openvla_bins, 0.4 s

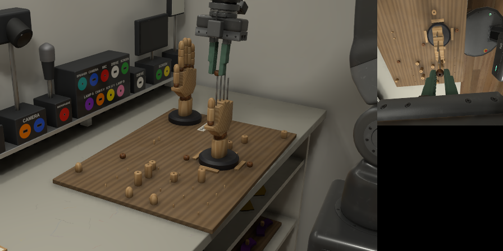R 67 -131 1179, -9 96 26, 88 20 -43, 15. Base. Camera 585, 3 -93 -38

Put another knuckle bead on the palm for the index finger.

127 166 143 128 128 128 0 128 128 128
